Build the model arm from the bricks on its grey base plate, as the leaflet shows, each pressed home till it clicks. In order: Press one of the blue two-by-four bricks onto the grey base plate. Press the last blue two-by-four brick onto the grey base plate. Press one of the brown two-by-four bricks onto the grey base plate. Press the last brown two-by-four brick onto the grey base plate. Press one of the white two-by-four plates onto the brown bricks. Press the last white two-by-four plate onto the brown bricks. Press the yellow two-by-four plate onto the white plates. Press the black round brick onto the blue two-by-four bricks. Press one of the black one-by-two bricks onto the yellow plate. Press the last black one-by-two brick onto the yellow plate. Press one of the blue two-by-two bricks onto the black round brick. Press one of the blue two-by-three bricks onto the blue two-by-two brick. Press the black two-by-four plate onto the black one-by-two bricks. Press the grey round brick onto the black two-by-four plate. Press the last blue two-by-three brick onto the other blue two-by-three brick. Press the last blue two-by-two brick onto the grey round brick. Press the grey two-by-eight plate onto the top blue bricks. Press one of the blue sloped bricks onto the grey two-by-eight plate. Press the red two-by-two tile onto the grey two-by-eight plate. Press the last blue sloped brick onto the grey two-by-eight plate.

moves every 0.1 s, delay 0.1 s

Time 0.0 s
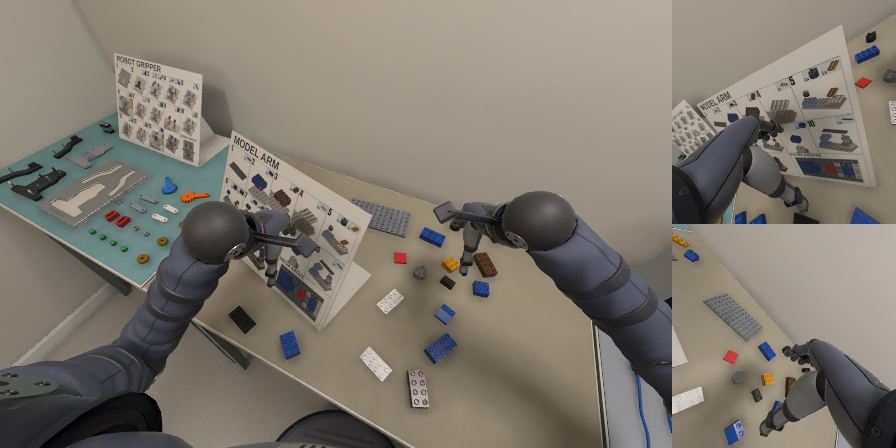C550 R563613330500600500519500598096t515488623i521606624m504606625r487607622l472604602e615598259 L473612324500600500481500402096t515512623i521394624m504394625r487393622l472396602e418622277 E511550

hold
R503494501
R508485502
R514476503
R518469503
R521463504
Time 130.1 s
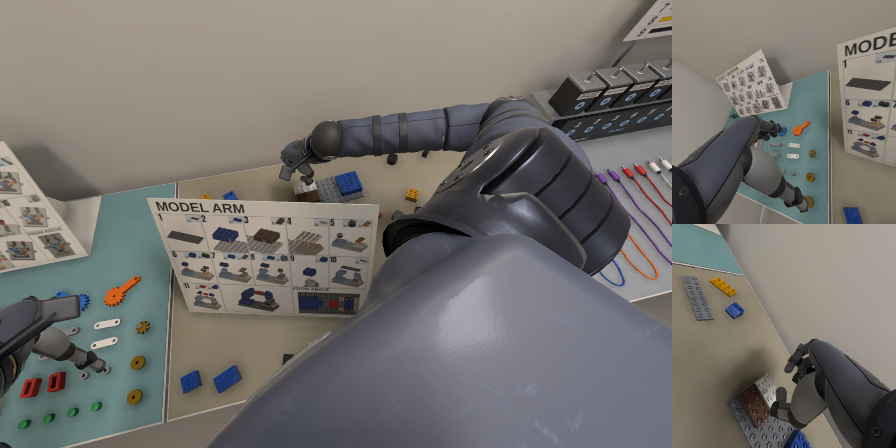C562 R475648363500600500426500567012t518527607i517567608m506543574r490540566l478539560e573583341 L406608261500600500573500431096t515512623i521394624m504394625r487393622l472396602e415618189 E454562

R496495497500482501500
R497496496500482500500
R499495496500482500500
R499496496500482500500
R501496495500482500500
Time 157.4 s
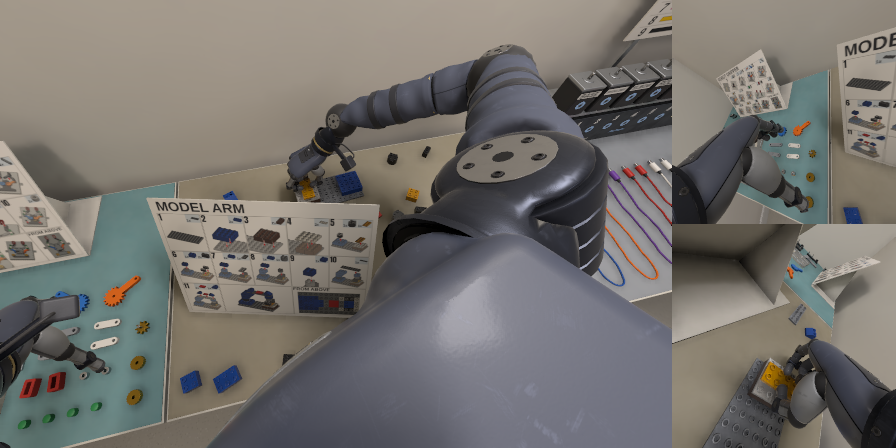C562 R480659362500600500405500468007t518531607i518562608m507545563r490543556l478542550e565569350 L406608261500600500573500431096t515512623i521394624m504394625r487393622l472396602e415618189 E454562

Rr500500501
R500500500500499500500m500500501
R499502500500497500500
R499504500500497500500e495501502
R498504501500498500500
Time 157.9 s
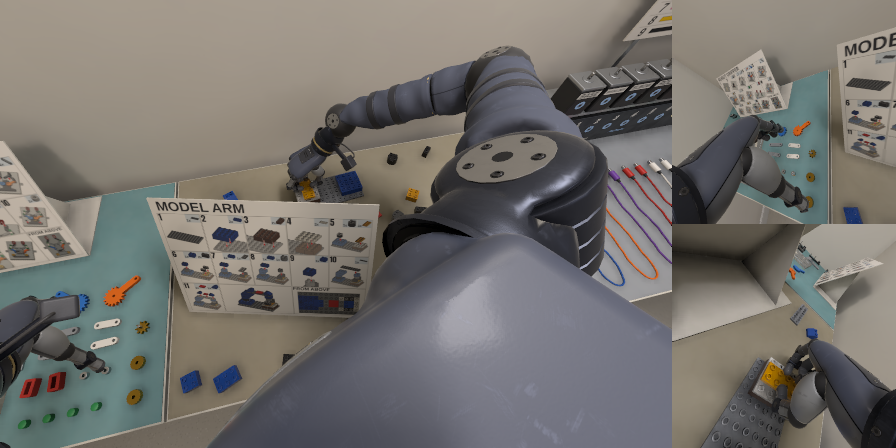C562 R480660362500600500406500466007t518531607i518562608m507545564r490543557l478542551e564570351 L406608261500600500573500431096t515512623i521394624m504394625r487393622l472396602e415618189 E454562

R498502501
R499502501
hold
R500502500
R500503500
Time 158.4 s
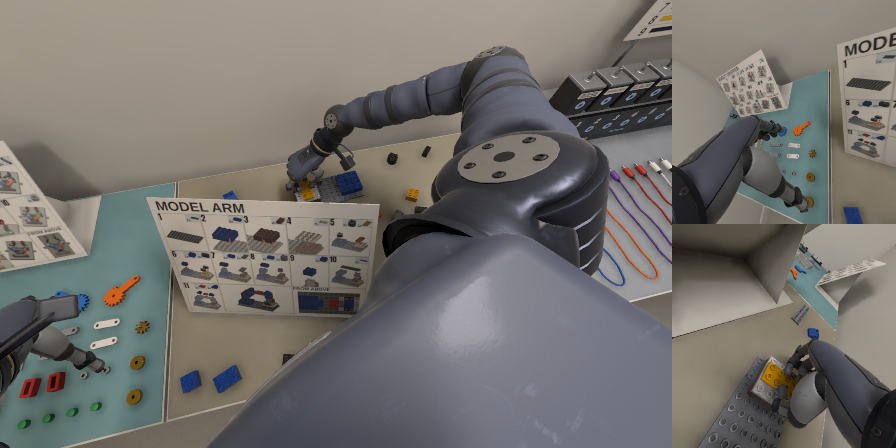C562 R479661363500600500407500464007t518531607i518562608m507545564r490543557l478542551e563570351 L406608261500600500573500431096t515512623i521394624m504394625r487393622l472396602e415618189 E454562

hold
Rt500506497i501494497
Rt500507497i501493497m500500499r500500499
Rt500508496i501492496
Rt501510496i502491496
R501505500
R501509500
R502513499
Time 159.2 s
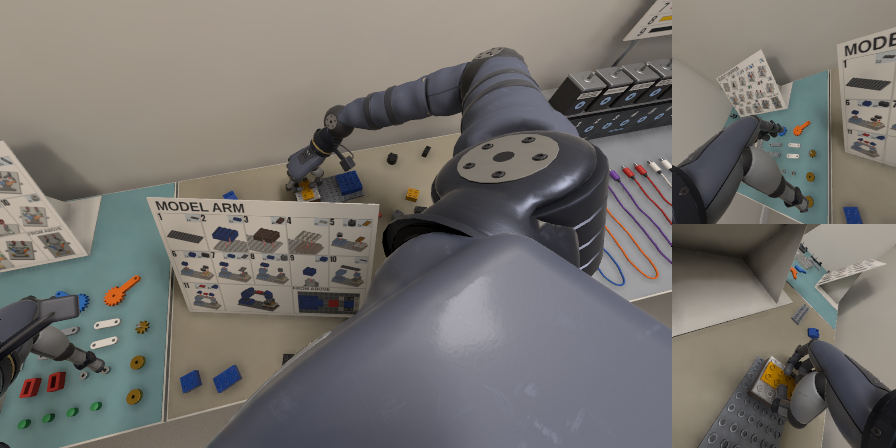C562 R479661363499600500407500465008t518531606i518562607m507545563r490543556l478542551e562571351 L406608261500600500573500431096t515512623i521394624m504394625r487393622l472396602e415618190 E454562

R503518499
R503520499
R503520499
hold
hold
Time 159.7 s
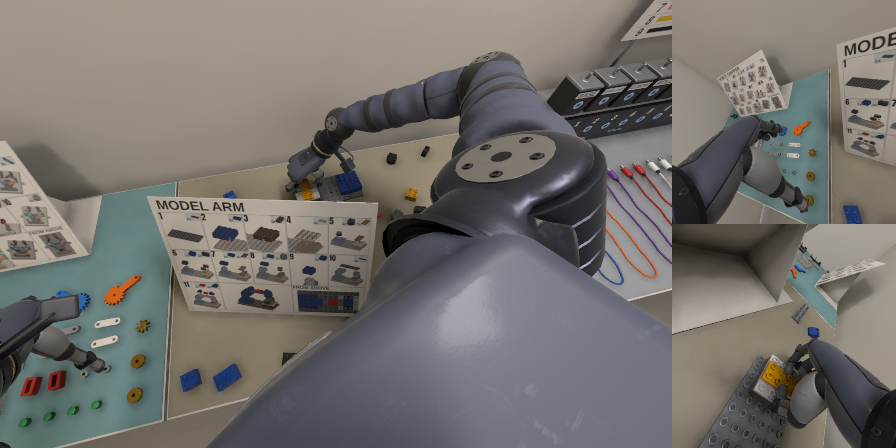C562 R479663365498600501406499465008t518531605i518563606m507545563r490543556l478542551e561572352 L405608261500600500573500431096t515512623i521394624m504394625r487393622l472396602e415618191 E454562

hold
R502513499
R501508499
R501503499
R500500499t500508498i501493498
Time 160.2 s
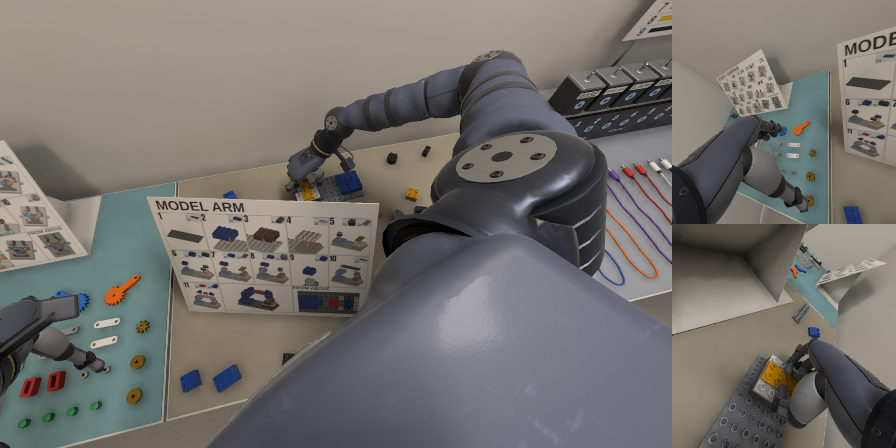C562 R479662363499600500406500465008t518531606i518563607m507545563r490543556l478542551e562572351 L406608261500600500573500431096t515512623i521394624m504394625r487393622l472396602e415618190 E454562

R500500499t500503499i500498499
R500499499t500499499i500501499
Rt500498499i500502499
hold
Ri500501500m500499502r500499501l500499501
Ri500501501m500499505r500500503l500499504
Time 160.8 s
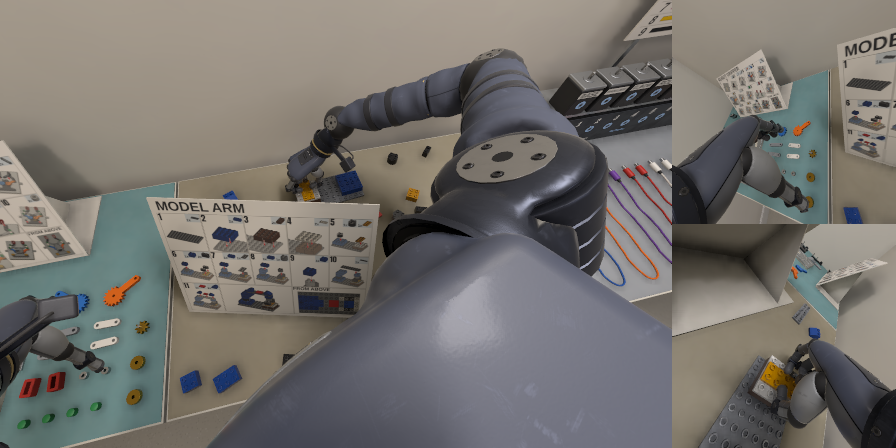C562 R479662363500600500407500464010t518530606i518564606m507545563r490543556l478542551e563571351 L406608261500600500573500431096t515512623i521394624m504394625r487393622l472396602e415617189 E454562

R500498500m500498507r500498506l500499503
R500489500t499499501i499501501m500499507r500499503l501498504
R500480500m500500506r500497504l501499505
R501478500r500498503
R500481500r500499503
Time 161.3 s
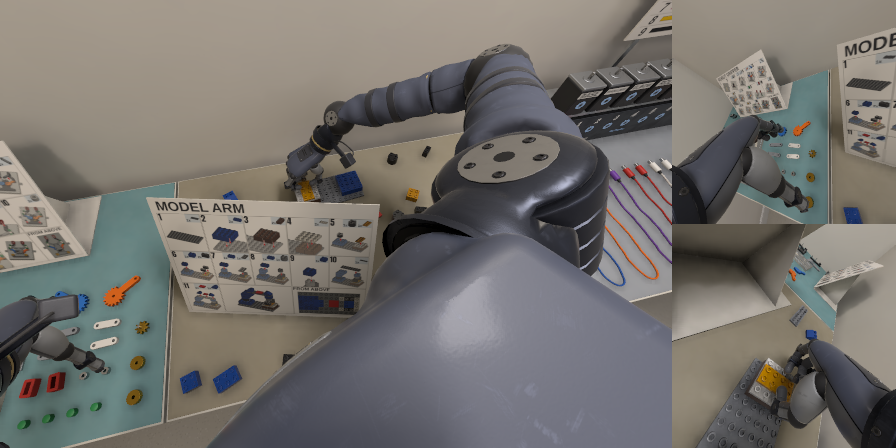C562 R479657363500600500407500464010t518529606i517565608m507543572r490541562l479539557e564569351 L406608261500600500573500431096t515512623i521394624m504394625r487393622l472396602e415617189 E454562

R500489500m500500501r500500502
hold
Rr500501502
hold
hold
hold
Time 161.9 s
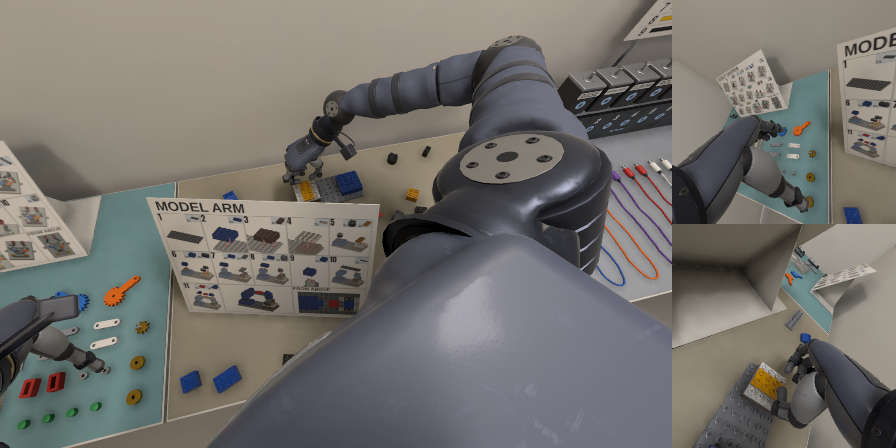C562 R479652363500600500407500464011t517528606i517566608m507543574r490541566l479539559e566566351 L406608261500600500573500431096t515512623i521394624m504394625r487393622l472396602e415617189 E454562

Rt500499501i500501502m500500501
Rt501493509i500509511m499501512
Rt501480517i501524517m498513534
Rt501470516i502534513m499544547
Rt499470508i505529505m501558537
Rt498480500i506515499m502542517
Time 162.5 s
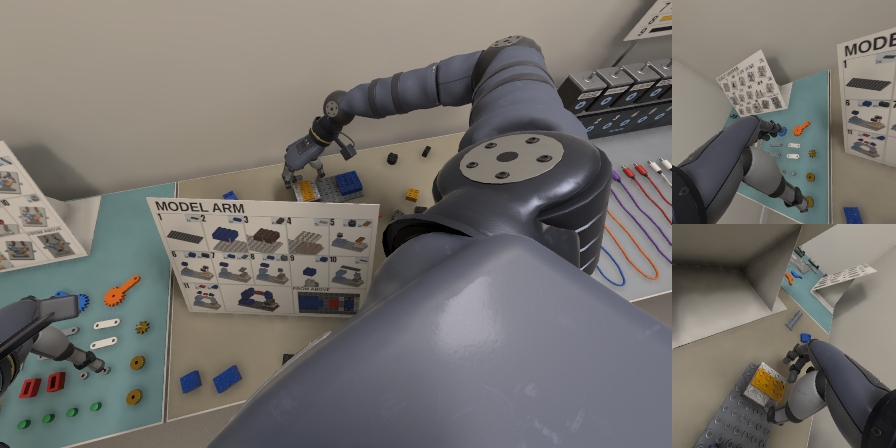C562 R479652363500600500407500464064t518504625i518597626m505569618r490541566l479539559e566566351 L406608261500600500573500431096t515512623i521394624m504394625r487393622l472396602e415617189 E454562

Rt497489498m501524502
Rm500510499
Rm500507499
R499498501500502500500t500512502i500495500m500492500e498495502
R497494504500505500500t500512502i500491500m500488500e499494502
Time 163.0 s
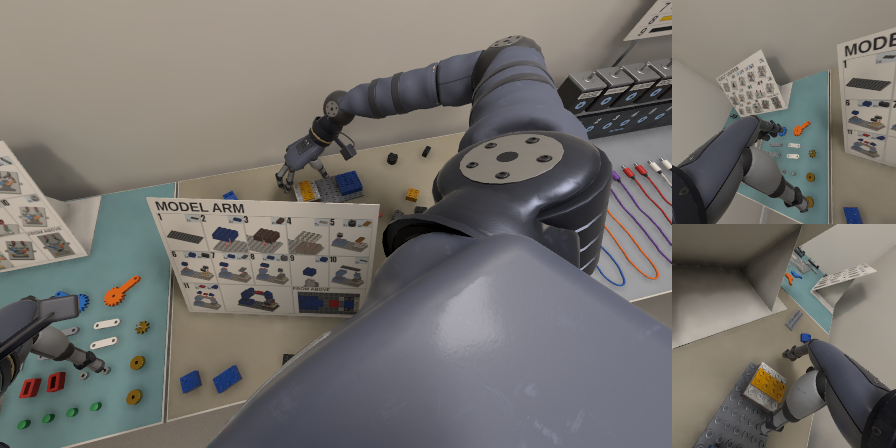C562 R479652363500600500406500465096t515488623i523601626m506606625r490541566l479539559e566566351 L406608261500600500573500431096t515512623i521394624m504394625r487393622l472396602e415618189 E454562

R494491508500509500500t500513501m500488500
R492490511500513500500t500510500m500488500
R491489513500516500500t500509500i501494499m500488500
R491489514500518500500t500509500i500491500m500488500
R493490514500518500500t500509500i500490500m500495500
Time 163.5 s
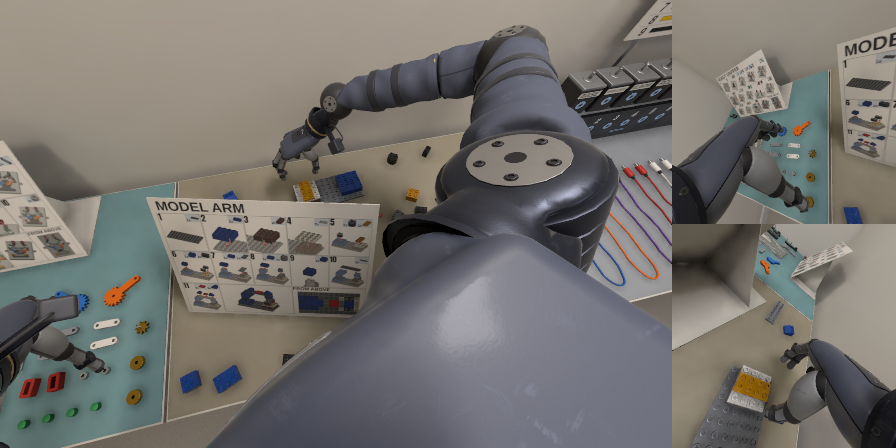C562 R475647368500600500401500487064t515507625i524589626m506585625r490541566l479539559e566563352 L406608261500600500573500431096t515512623i521394624m504394625r487393622l472396602e415617189 E454562

R496491513500518500500t500508500i500491500m500495500
R501493512500518500500t500500499i500500499r500500499
R506494512500518500500t500499500i500498500
R510496510500519500500t500500499i500498500
R514497510500519500500t500509499i500493500m500496499r500500499l500500499
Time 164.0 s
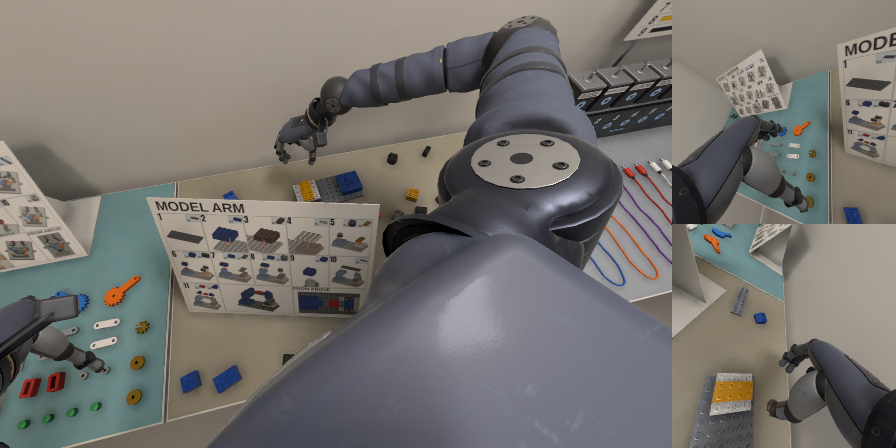C562 R476643375500600500402500521051t515513625i524580626m506578626r490541566l479539559e567560352 L406608261500600500573500431096t515512623i521394624m504394625r487393622l472396602e415617189 E454562

R518498509500518500500t500501500i500499500m500499500r500500501l500500501
R522499508500518500500t500501500i500500499r500500501l500500501
R525501507500518500500i500501500
R528502507500518500500
R531502506500519500500
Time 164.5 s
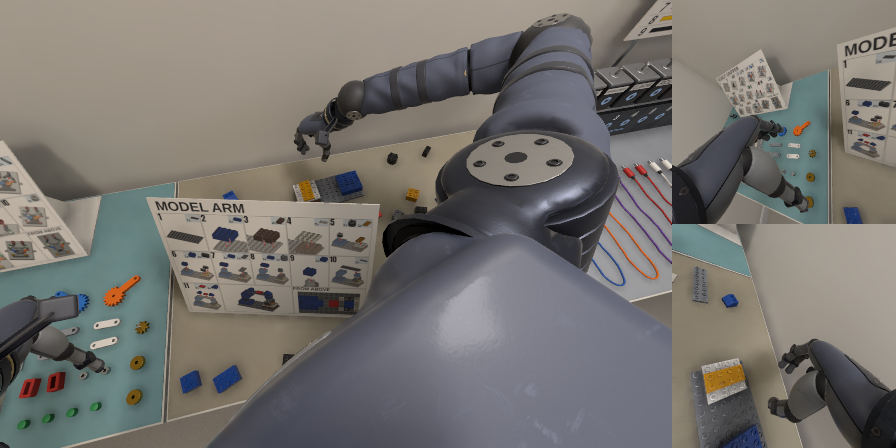C562 R487643380500600500415500553045t515517624i524577625m506577625r490540566l478539560e575558348 L406608261500600500573500431096t515512623i521394624m504394625r487393622l472396602e415617189 E454562

R534503506500519500500
R535504506500518500500
R534504505500518500500
R532505505500518500500
R530505506500518500500
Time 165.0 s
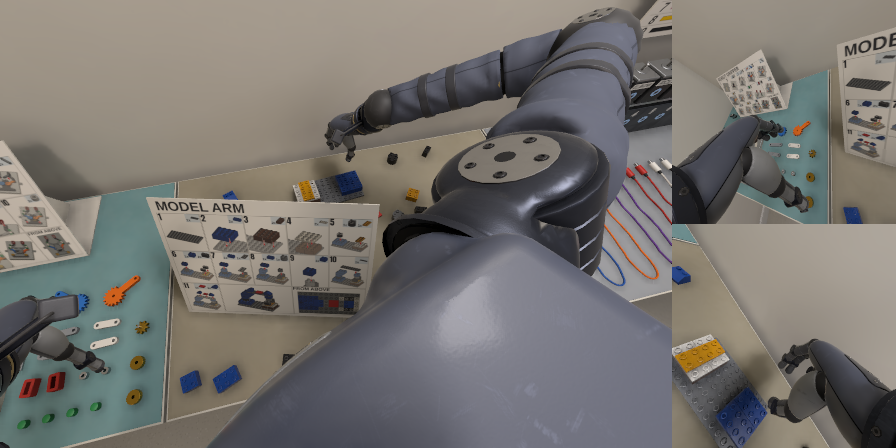C562 R505645383500600500439500579045t515517624i524577626m506577625r490540566l478539560e585554343 L406608261500600500573500431096t515512623i521394624m504394625r487393622l472396602e415618189 E454562

R529505506500519500500
R527505506500519500500
R525506507500518500500
R525506507500518499500
R524505507500518499500
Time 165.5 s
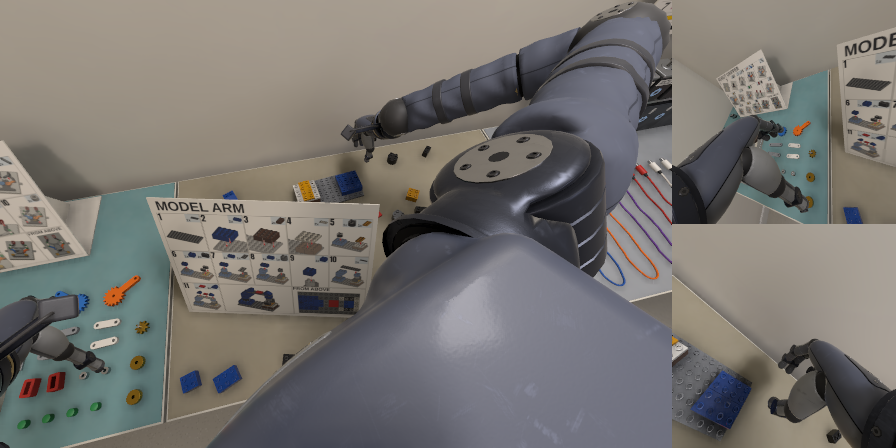C562 R521648387500600500470500595045t515517624i524577626m506577625r490540566l478539560e589551340 L406608261500600500573500431096t515512623i521394624m504394625r487393622l472396602e415617189 E454562

R522505507500518500500
R520506507500518500500
R519506507500518500500
R518506507500518500500
R517506507500518499500
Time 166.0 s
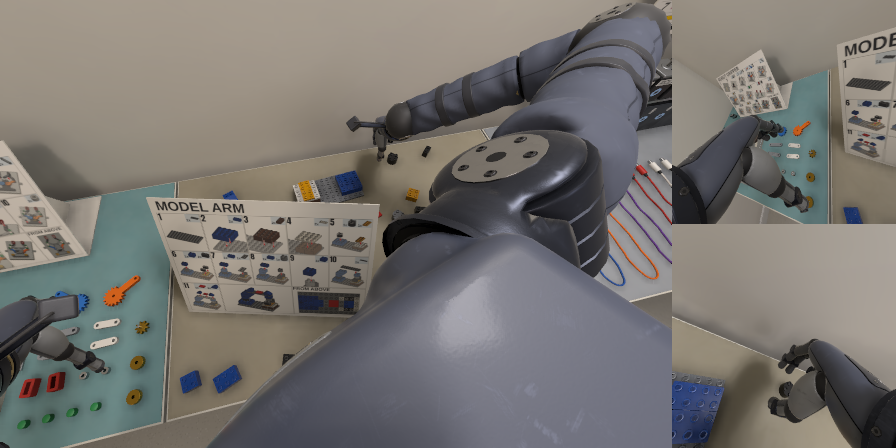C562 R532651391500600500504500600045t515517624i524577626m506577625r490540566l478539560e589551340 L406608261500600500573500431096t515512623i521394624m504394625r487393622l472396602e415617189 E454562

R516507507500518499500
R516507508500518500500
R515507507500517500500
R514507507500516500500
R511508506500513500500
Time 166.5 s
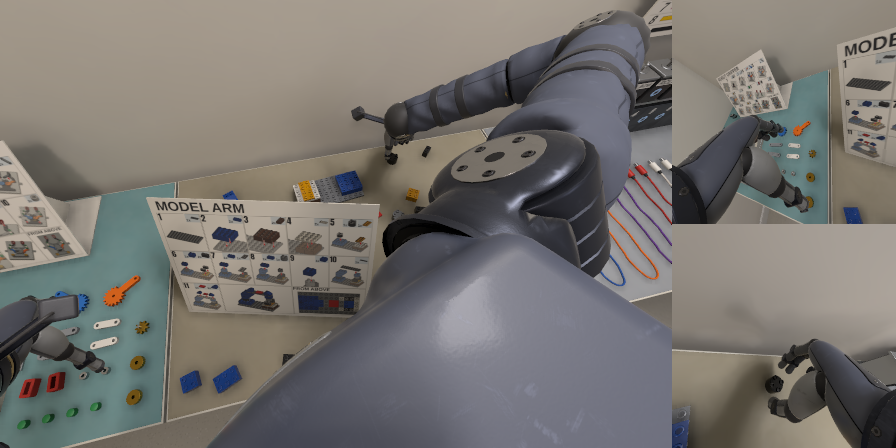C562 R541654395500600500537500593045t515517624i524577626m506577625r490540566l478539560e586554341 L406608261500600500573500431096t515512623i521394624m504394625r487393622l472396602e415617189 E454562

R509509504500510500500
R506507502500507499500
R503504501
R500501500
R500500500500500500500
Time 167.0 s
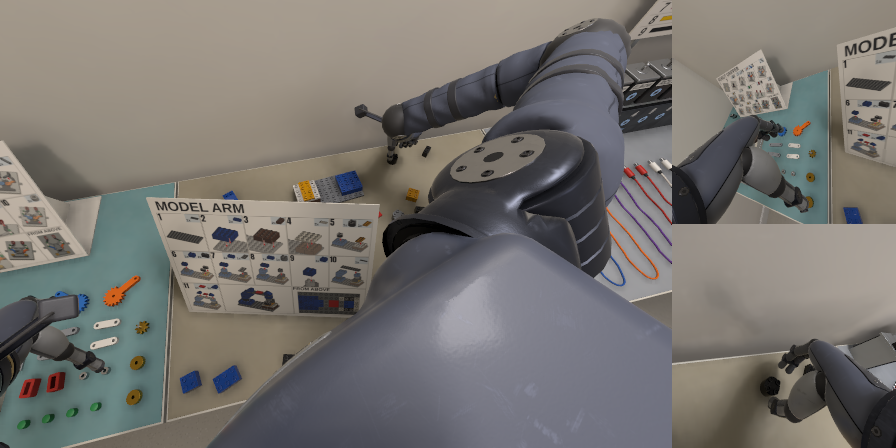C562 R545658397500600500549500587045t515517624i524577626m506577625r490540566l478539560e584557343 L406608261500600500573500431096t515512623i521394624m504394625r487393622l472396602e415617189 E454562

hold
R500500500500498500500
R500502500500494500500
R500505499500492500500
R500508499500493500500
R499510500500495501500e496501503
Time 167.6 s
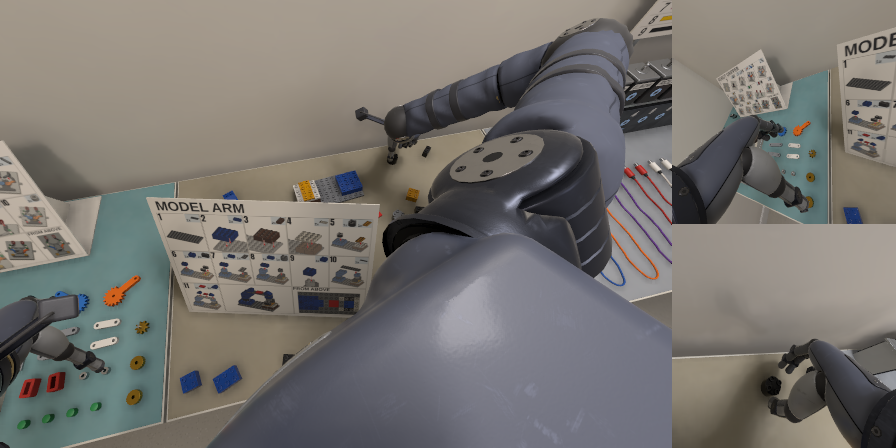C562 R544659396500600500543500590045t515517624i524577626m506577625r490540566l478539560e585557342 L406608261500600500573500431096t515512623i521394624m504394625r487393622l472396602e415617189 E454562

R499512501500497501500
R499511501
R500509499
R500504499
R501501500
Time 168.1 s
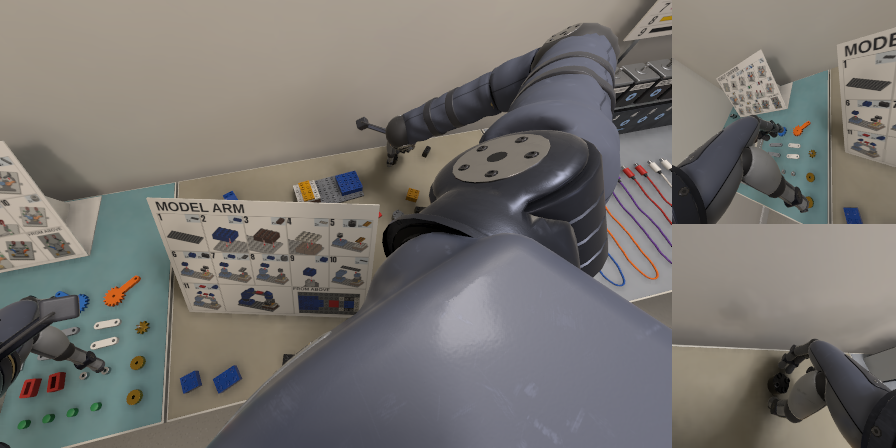C562 R544665396499600500538500592045t515517624i524577626m506577625r490540566l478539560e582559344 L406608261500600500573500431096t515512623i521394624m504394625r487393622l472396602e415618189 E454562

hold
hold
Rt500505500i500495500m500495500
hold
Ri500495500m500495500
Rt499504500i500495500m500495500
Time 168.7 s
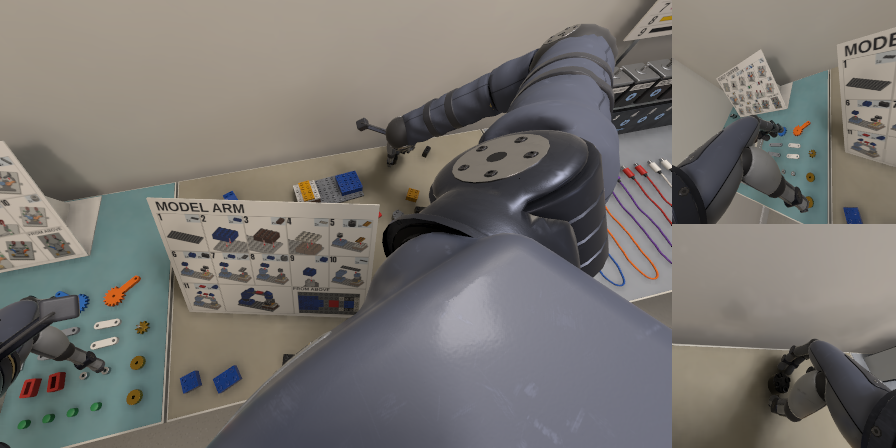C562 R544665397499600500538500592038t516520624i524573626m506573625r490540566l478539560e582559344 L406608261500600500573500431096t515512623i521394624m504394625r487393622l472396602e415618189 E454562

Ri500495500m500495500
Rt500503500i500494500m500495500
Rt500504500i500494500m500495500
Rt500504500i500494500m500494500
Rt500503499i500498499m500498499
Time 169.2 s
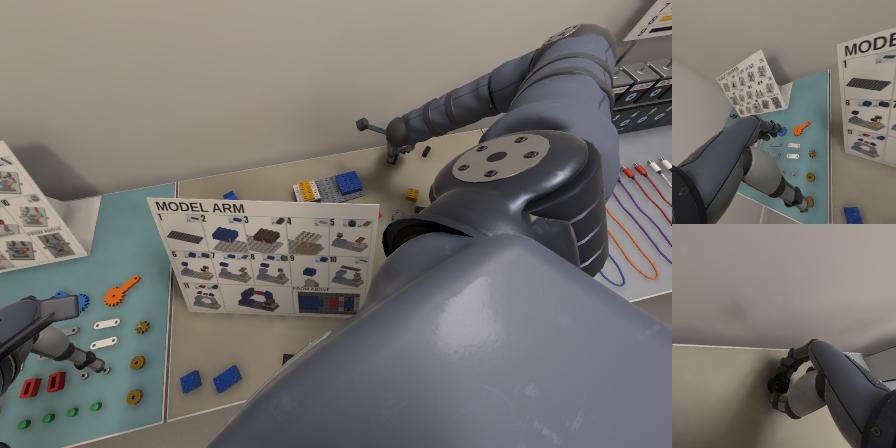C562 R544665397499600500538500592027t515524624i524566626m506567626r490540566l478539560e582559344 L406608261500600500573500431096t515512623i521394624m504394625r487393622l472396602e415618189 E454562

Rt501512497i499495498m500495497r500500498l501500498
Rt502522494i498491497m500492496r500500497
Rt502525493i498489497m500489496l501500497
Ri498488496r500500497
Ri499487496m499488496r500500497l501500497
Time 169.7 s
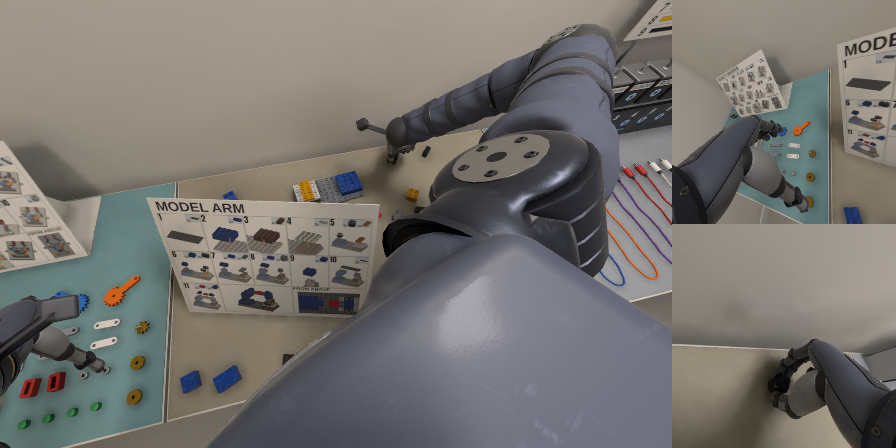C562 R544665397499600500538500592024t515526624i523565625m506565625r490540564l479539558e582559344 L406608261500600500573500431096t515512623i521394624m504394625r487393622l472396602e415618189 E454562

Rm499488495r500500497
Rr500500497l500500498
Rr500500497l500500498
R500495500
R500485500r500501497l500501498
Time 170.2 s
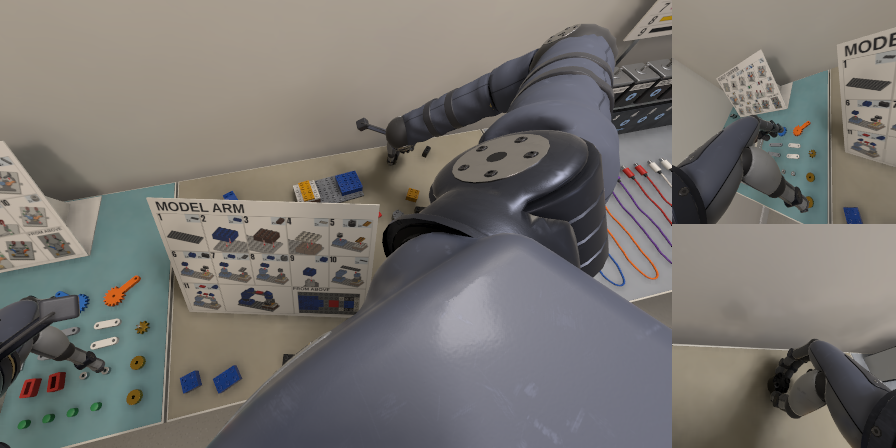C562 R544665397499600500538500592024t515526624i525564625m506565625r490540560l479540554e582559344 L406608261500600500573500431096t515512623i521394624m504394625r487393622l472396602e415618189 E454562

R497477498500501500500
R491475493500504500500
R483480488500509500500r499501499l500501499
R475491483500514500500
R469500480499516500500
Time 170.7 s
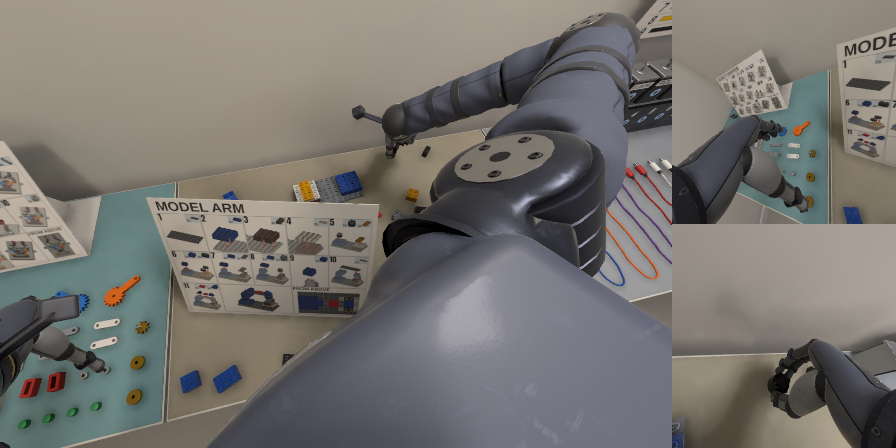C562 R540655394499600500545500590024t515526624i525564625m506565625r490541557l479541552e584555343 L406608261500600500573500431096t515512623i521394624m504394625r487393622l472396602e415618189 E454562

R467502479499517500500t503524492r500502499
R466500478500517500500
R465498478500517499500
R467495479500517499500e469515512
R472494482499517500500
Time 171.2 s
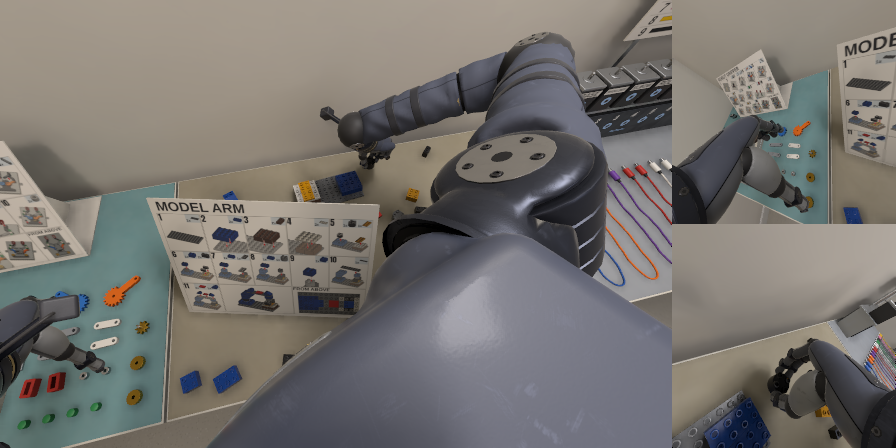C562 R523654382500600500570500571023t515526624i525564625m506565625r490543556l478541551e572565348 L406608261500600500573500431096t515512623i521394624m504394625r487393622l472396602e415618189 E454562

R478495486499517500500
R484496488500517500500
R488497489500516500500
R490499491500514500500
R492505494499511500500
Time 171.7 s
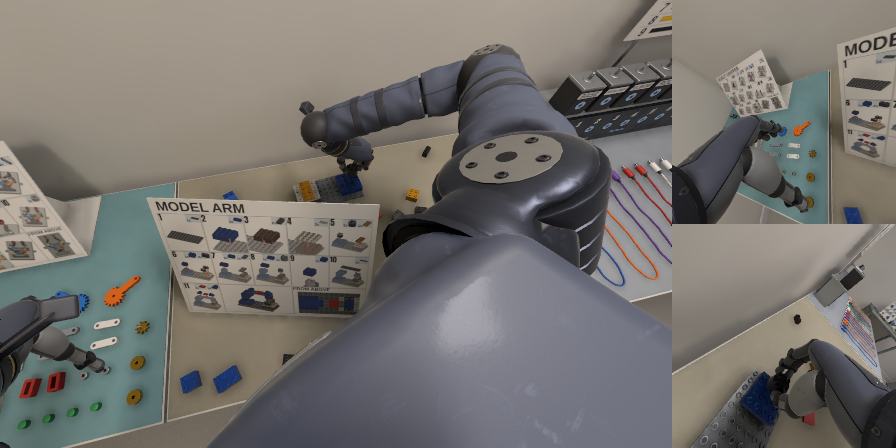C562 R511652374500600500589500545023t515526624i525564625m506565625r490543556l478541551e560570352 L406608261500600500573500431096t515512623i521394624m504394625r487393622l472396602e415618189 E454562

R496512497499506500500
R499514498500502500500
R500508499
hold
hold
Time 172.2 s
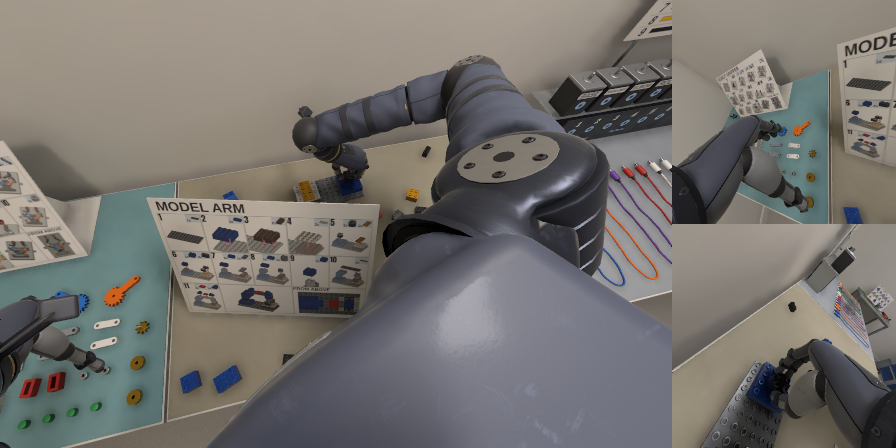C562 R509656372500600500594500535023t515526624i525564625m506565625r490543556l478541551e556574352 L406608261500600500573500431096t515512623i521394624m504394625r487393622l472396602e415618189 E454562

R500501500
R501503500500499500500
R501504500500498500500
R502503500
R502502499
